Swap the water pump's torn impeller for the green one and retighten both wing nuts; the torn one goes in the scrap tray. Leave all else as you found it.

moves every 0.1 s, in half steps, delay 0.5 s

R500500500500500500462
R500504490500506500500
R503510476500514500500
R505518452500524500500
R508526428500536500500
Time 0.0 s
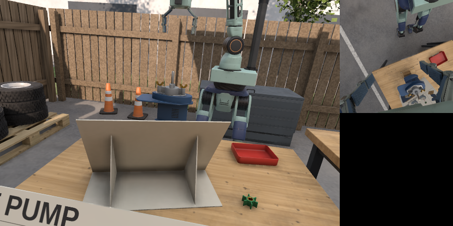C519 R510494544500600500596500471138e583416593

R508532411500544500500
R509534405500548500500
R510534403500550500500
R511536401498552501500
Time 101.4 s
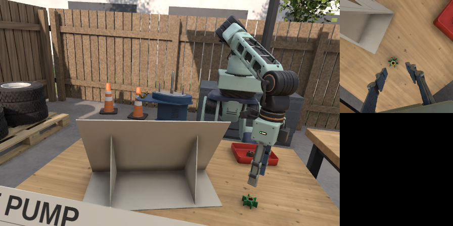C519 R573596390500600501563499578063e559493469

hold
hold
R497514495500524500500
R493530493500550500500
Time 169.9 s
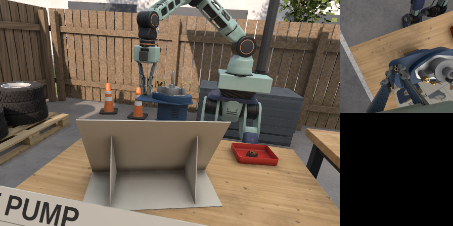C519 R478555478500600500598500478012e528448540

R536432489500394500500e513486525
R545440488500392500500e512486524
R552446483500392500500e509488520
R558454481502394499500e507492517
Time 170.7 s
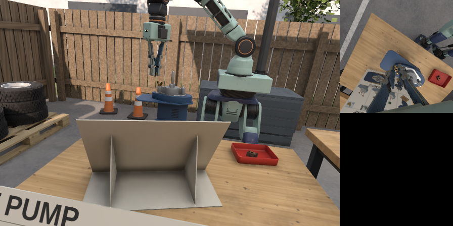C519 R488532475499600499572501570012e533442547

R564512479500392500500e476524505
R552534483500394500500
R540548487499398498500
R526548492499416498500
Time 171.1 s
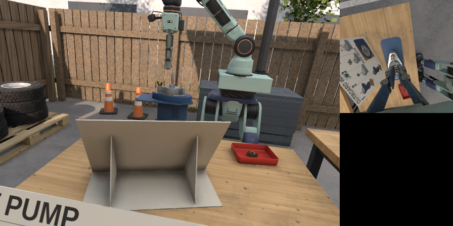C519 R504524470500600499489501599012e534441552

R515536494500440500500
R508520497500468500500
R502506499
hold
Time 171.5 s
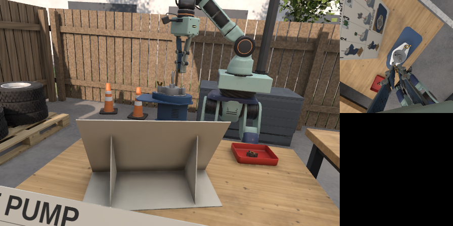C519 R514529467500600500427500568012e530445552

hold
hold
hold
hold
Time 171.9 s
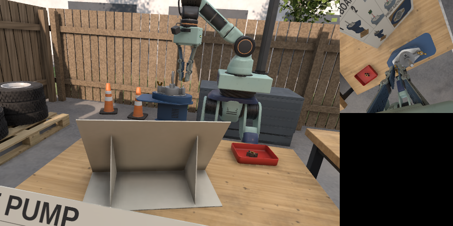C519 R517535465500600500407500537012e525451552

R500508500
R500518500
R500518500
R500514500
R500512500e493510497
R500510500
R500508500
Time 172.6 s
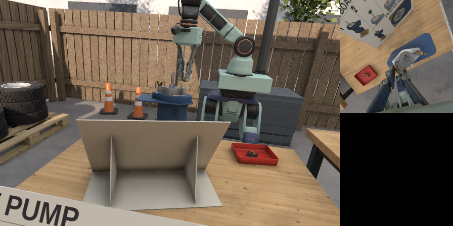C519 R517536465500600500407500537012e525451552

hold
hold
hold
R500506500
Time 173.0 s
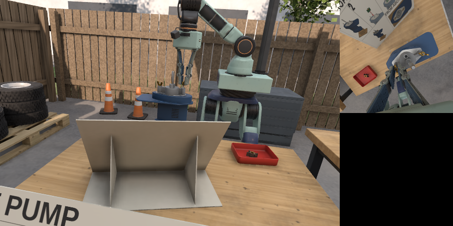C519 R517539465500600499407500537012e524453552

R500510500500504500500
R501508502500522500500
R501506502502548499500
R501506502502580499500
R501506502502604499500e527466486
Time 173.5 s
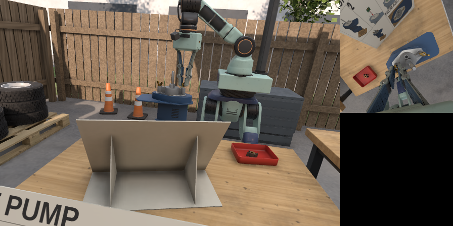C519 R517540465500600499407500537012e523454551

R501506502502616499500
R501506502502618499500
R501506502502616499500e533466481
R501508502502616499500
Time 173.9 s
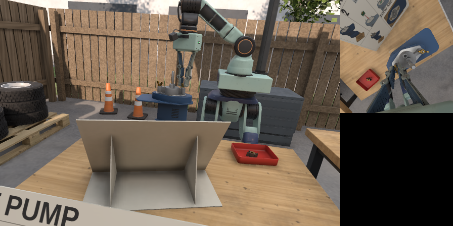C519 R517541465500600499415500553012e525452551

R501508502502618499500
R501508502502618499500e536470475
R501508502502616499500e532474475
R501508502502616499500e532476475
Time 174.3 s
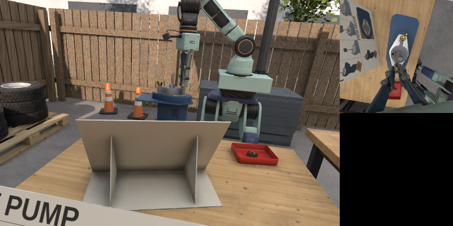C519 R517541465500600499490501600012e533442546

R501508502502618499500e532478472
R501508502502618499500e530482474
R501508502502620499500e530484474
R501508502502616499500e529488475
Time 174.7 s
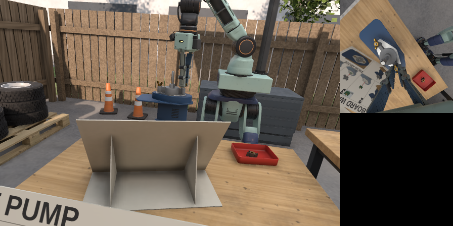C519 R517541465500600499562501579012e540436543

R501508502502618499500e526488474
R501508502502620499500e523490477
R501508502502618499500
R500508503502616499500
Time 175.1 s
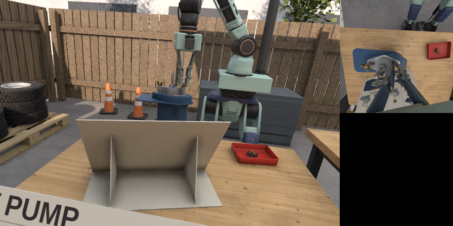C519 R517541465500600499600500504012e547431538

R500508503502618499500
R500508503500618500500e517496483
R500508503500618500500e517496486
R500508503500618500500e517496483
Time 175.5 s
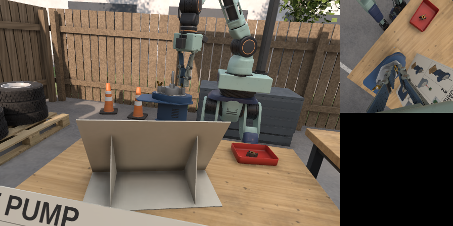C519 R517541465499600500559500419012e554428532

R500508503502616499500e517496483
R501508504502618499500e516498481
R501508504502618499500e516498484
R501508504503618500500e516498484
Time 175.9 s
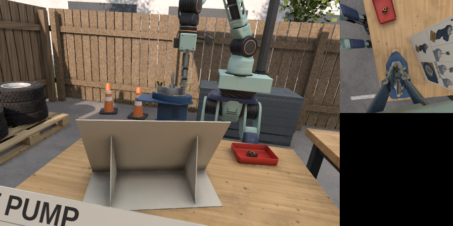C519 R517541465500600500488500401012e558426529

R501508504503618500500e515500482
R501508504502612499500
R501508504502570499500
R501508504502526499500
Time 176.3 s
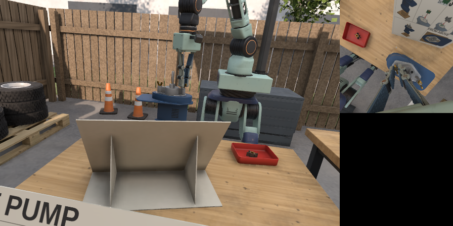C519 R517541465500600499411500455012e563425525

hold
hold
R501508504502500499513
hold
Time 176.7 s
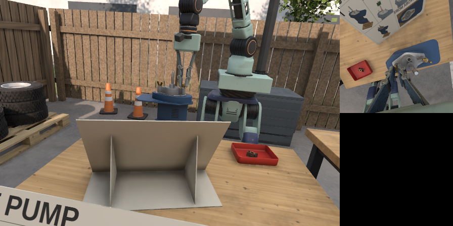C519 R517541465500600499404500527012e565425522

hold
hold
R499496498500498500500
R499484498500484500500
